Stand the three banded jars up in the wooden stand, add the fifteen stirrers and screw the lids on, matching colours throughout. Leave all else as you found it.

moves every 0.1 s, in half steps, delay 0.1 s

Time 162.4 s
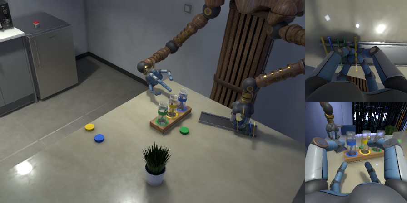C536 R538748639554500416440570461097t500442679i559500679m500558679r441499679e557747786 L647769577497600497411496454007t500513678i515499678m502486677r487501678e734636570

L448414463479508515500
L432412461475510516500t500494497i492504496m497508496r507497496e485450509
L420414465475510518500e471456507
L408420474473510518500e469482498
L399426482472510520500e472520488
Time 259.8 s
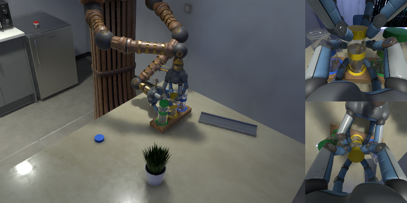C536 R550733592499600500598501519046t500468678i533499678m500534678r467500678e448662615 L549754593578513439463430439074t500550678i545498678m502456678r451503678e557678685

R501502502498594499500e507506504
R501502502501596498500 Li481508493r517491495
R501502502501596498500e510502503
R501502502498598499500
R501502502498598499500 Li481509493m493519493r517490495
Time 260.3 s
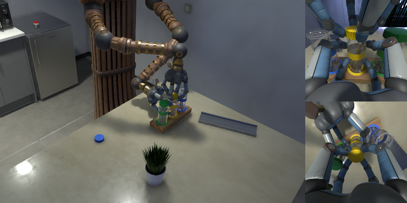C536 R549733592499600500582500443046t500467678i533499678m500533678r467500678e447662615 L549754593578513439463430439075t500550678i545498678m503456678r451502678e557678685

R501502502499598498500e510512503
R501500502500598500500
R501500502500596500500e509504504
R501500502498596499500 Lm492519493r517489494
R501500502498598499500e507508504
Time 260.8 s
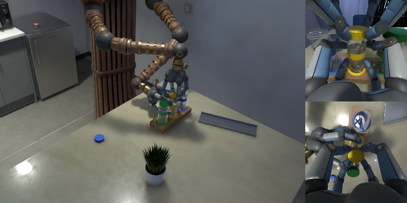C536 R550734592499600500496500400046t500467678i533499678m500533678r467500678e448663615 L549754593578513439463430439075t500550678i545499678m503456678r451502678e557678685

R501500502498598499500
R501500502498596499500e507508504 Li481510493r517488494
R501500502498596499500
R499500502498598499500e510502503
R501500502498596499500 Li481511493m491519493r517487494
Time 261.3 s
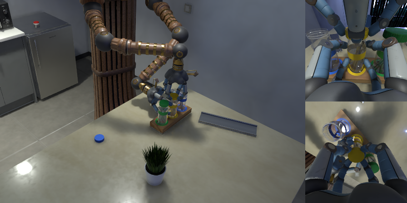C536 R550734592499600500424500435046t500468678i533499678m500534678r467500678e448664615 L549754593578513439463430439075t500550678i545499678m503456678r451502678e557678685

R501500502498574499500
R501500502498550499500
R499500502498526499500
hold
R501500502 Li481511492m490519493
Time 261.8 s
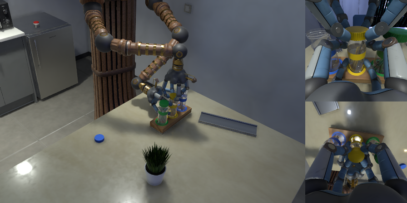C536 R550734592500600500402500480046t500468678i533500678m500534678r467500678e447666615 L549754593578513439463430439075t500550678i545499678m502456678r451502678e557678685

hold
Rt500519491i474502487m501473487r528497486 Lt501489497i484506495m495515495r514493496
Rt500507497i490501496m500489496r511499496 Lt500496499i494504498m497506498r505496499
Rt500499500i501500500m500501500r500500501 Lt500501500i501500500m500499500r499500500
Rt500499500r499500500 Lt500501500
Rt500498500i501500500m500501500r499500500 Lt500502500i501501500m499499500r498499500
Rt500498500i502500500m500501500r499500499 Lt500502500i502501500m499498500r498499500
Rt500495500i505500500m500504500r495500499 Lt500505500i506501500m499494500r495498500
Rt500493500i508500500m501508500r492500499 Lt500508500i512502500m498487500r492498500
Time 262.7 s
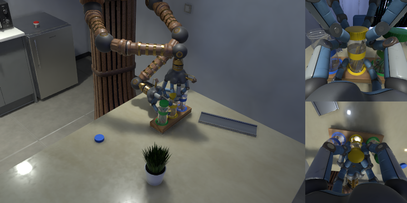C536 R550734592500600500402500480054t500463679i537500678m499537678r463500679e447666615 L549754593578512439463430439083t500555678i549498678m503452678r447502678e557678685

Rt500494500 Lt500506500m498489500
Rm500504500r496500500 Lt500501500i506501500m498494500r497499500
Li501500500
R499494504500486500500
R499492504500468500500e508490502
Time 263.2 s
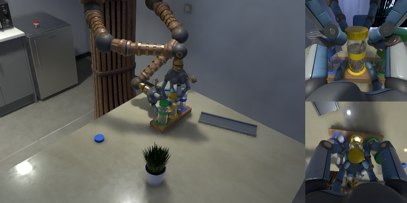C536 R550734592500600500402500478067t500457679i543500678m500544678r456500678e447666615 L549754593578512439463430439097t500559678i559500678m500442678r442500678e557678685

R499494504500442500500e508490502
R501496504500420500500
R501500504499410502500 Lm500500501r500500501
R501500504499408502500e511500505
R501498504500406500500
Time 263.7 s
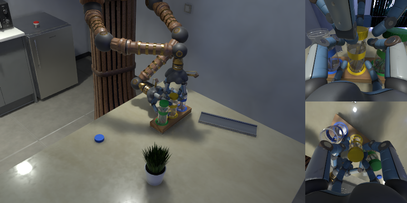C536 R550733592499600499437499423067t500457679i543500678m500544678r456500678e447664615 L549754593578512439463430439097t500559678i558500678m500442679r441500679e557678685

R499496504500406500500e508496502
R499498504500408500500
R499498502500408500500e510496503
R501498502499408502500
R501496504499408502500
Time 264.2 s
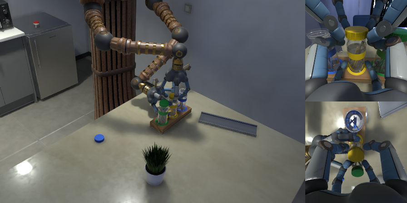C536 R549733592500600499520499402067t500457679i543500678m500544678r456500678e447663614 L549754593578512439463430439097t500559678i558500678m500442679r441500679e557678685

R500498506502408501500e514502504
R499498504502408501500
R499498502500408500500e512498503
R501500504500408500500
R501498504500408500500e512496503
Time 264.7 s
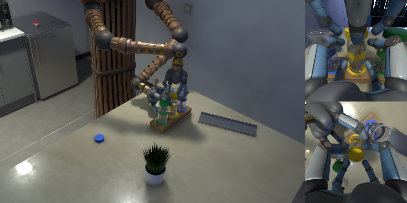C536 R550733592500600500588500453067t500457679i543500678m500544678r456500678e447662614 L549754593578512439463430439097t500559678i558500678m500442679r441500679e557678685

R501498504499408502500
R501496502500406500500
R501498504500406500500e512500503
R499500504500408500500
R499498504500408500500
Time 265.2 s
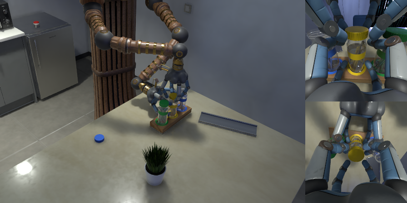C536 R550733592500600500592500539067t500457679i543500678m500544678r456500678e447661614 L549754593578512439463430439097t500559678i558500678m500442679r441500679e557678685

R499498504500408500500e512502503
R501498502500408500500
R501498504500408500500e514500504
R501498504500408500500
R501496504498408499500e508496502
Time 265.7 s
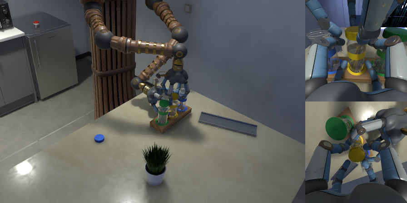C536 R550733592500600500529500596067t500457679i543500678m500544678r456500678e447661615 L549754593578512439463430439097t500559678i558500678m500442679r441500679e557678685

R499498504498408499500
R499498504500408500500
R499498504500408500500e510500503
R501498504499406502500
R501498504499410502500 Lt500498501i498500501m500503500r503500500
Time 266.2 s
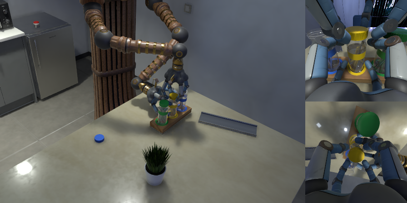C536 R550733592500600500437500578067t500457679i543500678m500544678r456500678e447660614 L549754593578512439463430439097t500559678i558500678m500442679r441500679e557678685

R501502504500430500500 Lt500498500i497500500m500505499r504500499
R499502502500454500500e505502503 Lt500490498i485500497m500516496r516500496
R499502502500478500500 Lt500498499i497500499m500503499r503500499
Lt500492499i490500498m500510498r510500498
Lt500503502i506500502m499493502r495499502
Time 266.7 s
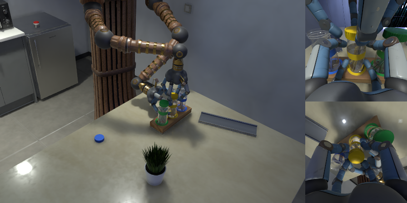C536 R550734592499600500412500548067t500457679i543500678m500544678r456500678e447661614 L549754593578512439463430439083t500553678i550500677m501450677r449501678e557678685

R501496504t500502500i498500500m500498500r501500500 Lt500501501i501500501m499496501r496499501
Rt500508500i493500500m500493500r507500500 Lt500498499i495501499m499505499r505499499
Rt500511500i489500500m500489500r511500500 Lt500485496i479500494m499522494r522500494
Rt500511500i489500500m500489500r511500500 Lt500477493i468500488m500534488r534500488
Rt500505500i490500500r511500500 Lt500477492i468502487m498532487r533498487
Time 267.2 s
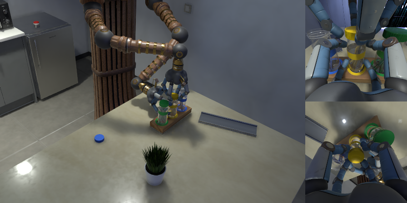C536 R550734592500600500413500549051t500466679i536500679m500537679r463500679e447660614 L549754593578512439463430439076t500549678i546498677m502453677r453503677e557678685

Rt500499500i499500500m500501499r498500500 Li471505488m495529488r528494489
Rt500509495i489500494m500485493r514499493 Li472508488m492527489r525492489
Rt500519491i476500487m500472486r527499486 Li473509488m491526489r525491489
R499500502500502500500t500525487i467500481m500463480r536500480 Li473510488r525490489
R499500504500516500500i468500482
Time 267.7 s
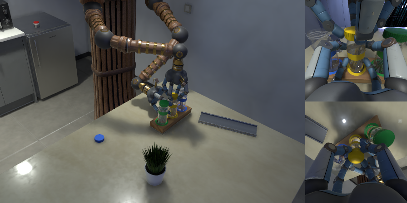C536 R550734592500600500413500549047t500469678i531500678m500535679r465500678e447661615 L549754593578513439463430439071t500547678i544495677m505457677r457505677e557677685

R499500504498534499500t500523488i469500482 Lt500479492i473512488m490526489r525489489
R501500502498560499500r535499481e507504504
R501500502500584500500i469501482m498465481 Li472513488m489526489r525488489
R501500502500594500500e509504504 Li472514488m488526489r525487489
R501500504498596499500
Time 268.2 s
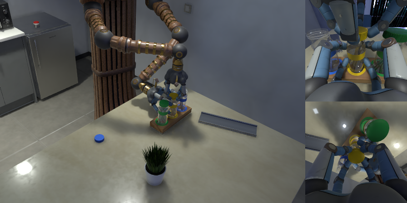C536 R549734592500600500457500590047t500469678i531499678m501536678r465501678e447661614 L549754593578513439463430439071t500547678i544496677m505457677r457505677e557677685

R501500504498596499500 Li472516487m487526489r525486489
R501498502500594500500e509504504
R501498502500594500500i469502482m496465481r534498481 Li472517487m486526489r525484489
R503498503498596499500e515504504
R503498503498596499500 Li472518487m485526489r526483489
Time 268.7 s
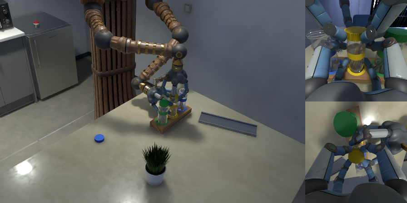C536 R549734592500600500536500593047t500469678i531499678m501535678r466501678e447662614 L549754593578513439463430439071t500548678i544496677m505457677r456505677e558677685

R501498502498594499500e514504504 Li472519486
R501498502498594499500
R504498501498596499500e515500504 Li472520486m484526488r526482488
R502496501498596499500
R502496501498594499500 Li472521486m483526488r526481488
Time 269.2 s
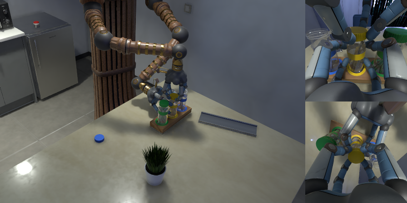C536 R549735592500600500595500530047t500469678i531500678m501535678r466500678e447662614 L549754593578513439464430439071t500548678i544497677m505457676r456505677e558677685

R502496501498594499500e514502504
R502496501498596499500 Lt501479491m482526488r526480488
R502496501498596499500
R502496501498596499500m496466482e515504504 Lt501478491m481525488r526479487
R502496501498596501500
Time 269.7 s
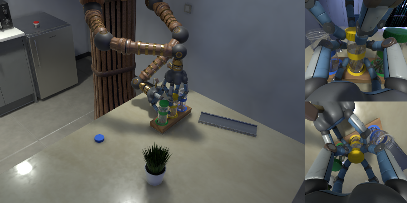C536 R549735593500600500583500444047t500468678i531499678m500535678r465500678e447664614 L549754593578513439463430438072t500549678i544498677m505457676r456505677e558677685

R500496500498594501500e511502505
R500498500498594499500 Lt501478491m479526488r526478487
R501496498498596499500e507504504
R501496498498596499500
R500496500498596499500e512502503
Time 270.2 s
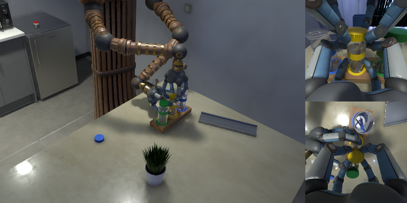C536 R550735592500600500499500400047t500468678i531499677m501535678r465501679e447664615 L549754593578513438463430438072t500548678i544498677m505457677r456504676e557677685

R500496500498594499500 Lt501479492m478526488
R500496500498580501500i470505483m492466482r535496481 Lt501479492i472520486m477527487r526479488
R500498500498558501500i470509483m488467482r535493480 L500498506498498499500
R500498500498546499500i471512484m485467482r535490480e512502503
R500498500498542499500i471514484m484467482r535488479
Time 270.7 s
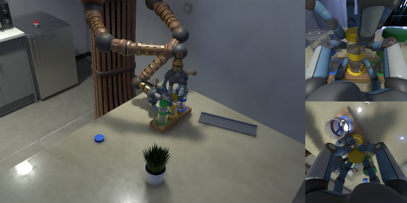C536 R550735592500600500443500418045t500469678i530493677m507534678r466506678e447666615 L549754593576513437462430439071t500547677i545498678m505456678r457503675e558677685

R500498500500532500500i472515484m483467482r534487480
Lt501480492i471520485m477528485r525479490
Ri472517485m482467482r534485481 Lt501480492
Ri473518485m481467482r535484480 Lt501480492m477529485
Rt500521489i474513486m486468483r534489481 Lt501482493i471514485m483528486r524485491
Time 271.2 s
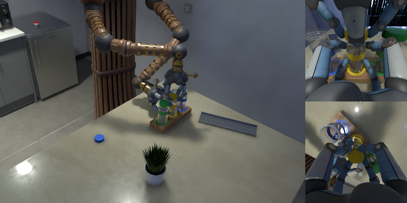C536 R550735592500600500432500427046t500469678i530494677m506534678r465505678e447666615 L549754593576513436461430440071t500546677i545498678m505456678r457503675e559676686

Rt500510495i488507495m496486494r515496493 Lt501492497i487504495m494513495r510496497
Rt500499500i500499500m501500500r500501500 Lt500501500i500501500m500499500r500500501
Ri501500500m500501500r499500500 Lt500501500i501501500r499499500
Rt500499500i502501500m499502500r499499500 Lt500501500i502501500m499498500r498498500
Rt500499500i502502500m499502500r499499500 Lt500501500i502501500m498498500r498498500
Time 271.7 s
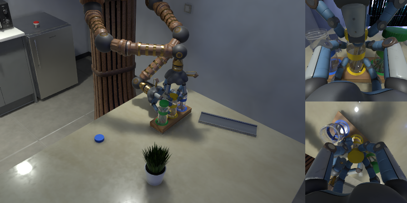C536 R550735592500600500430500428050t500466679i532492677m508535678r463507679e447666615 L549754593577513437462430439075t500549677i547497678m507455678r456505676e558677685

Rt500497499i504501500m499504500r497500499 Lt500503500i503501500m498496500r496498500
Rt500491500i511505501m497508501r491497500 Lt500510501i511502500m496487501r489496502
Rt500490499i510505501m495506500r493496500 Lt500512501i511502500m495488501r486495503
Rt500493500i507505501m495504500r496495500 Lt500508501i507502500r490497502
Rt500499500m496502500r500497500 Lt500500501m498497500r496499501
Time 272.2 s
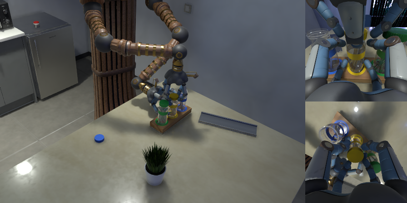C536 R550735592500600500429500429067t500456678i542497678m503542678r456503679e447666615 L549754593578513438463430439098t500560678i558499679m502443679r443500678e557677685

Ri501502500
hold
Rr500499500
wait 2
R499490504 L494498509
R499478504 L485498517
